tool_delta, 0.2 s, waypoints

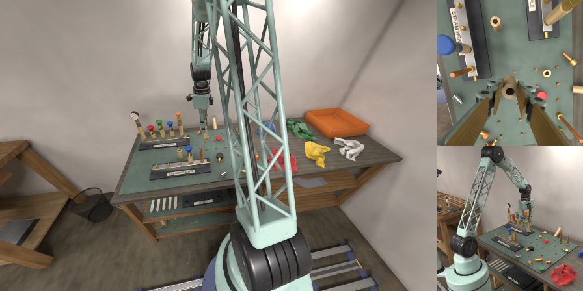R -91 536 779, 0 100 2, 9 -2 100, 30. Base. Head -45 41. Camera 766, 0 66 75, 100 0 0

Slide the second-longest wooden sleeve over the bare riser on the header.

R502455468502500500470 B500500500
